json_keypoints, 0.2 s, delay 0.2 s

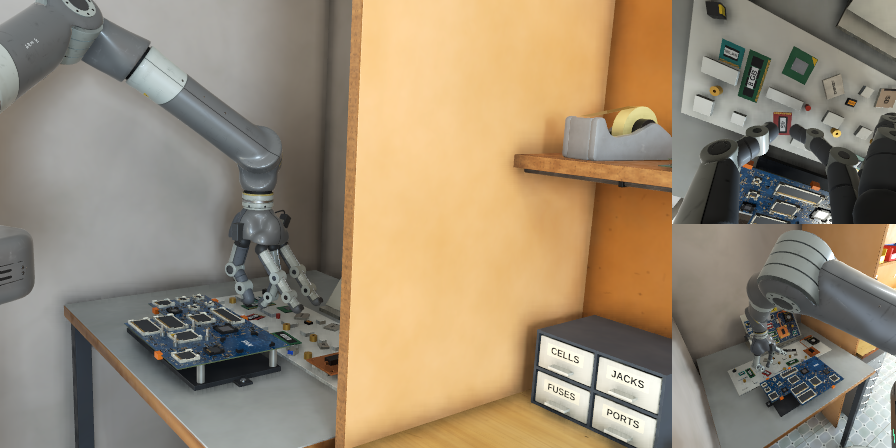R 651 -114 51, 0 0 -100, -16 -99 0, 14, tips 0 -20 176, 30 122 159, 0 18 178, -30 122 159. Base. Camera -464 -777 437, 90 40 -18, 41 -91 4
{"arm": {"points": [651.5, -114.8, 170.9, 654.0, -97.6, 50.9, 648.6, -131.2, 50.8], "thumb": [0.0, -19.7, 175.8], "index": [30.3, 122.5, 159.0], "middle": [0.0, 17.6, 178.0], "ring": [-30.3, 122.4, 159.1]}, "base": [0.0, 0.0, 0.000]}

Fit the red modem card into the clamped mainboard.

{"arm": {"points": [650.8, -114.3, 160.5, 653.4, -96.9, 40.6, 648.0, -130.9, 40.5], "thumb": [0.0, -20.0, 176.3], "index": [30.3, 126.1, 155.5], "middle": [0.0, 18.0, 178.2], "ring": [-30.3, 126.0, 155.5]}, "base": [0.0, 0.0, 0.001]}
